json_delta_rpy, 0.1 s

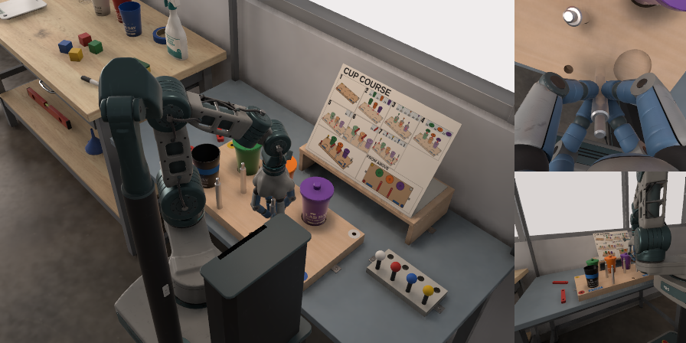R 94 -290 122, -1 0 -100, -92 39 1, 13, tips 0 -16 156, 15 0 156, 0 16 156, -16 0 157. Base. Camera -644 438 1226, 55 -49 -68, -67 -74 0

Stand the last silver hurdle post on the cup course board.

{"arm": {"position": {"x": 14.7, "y": 7.7, "z": -2.6}, "grip": 0.00}}
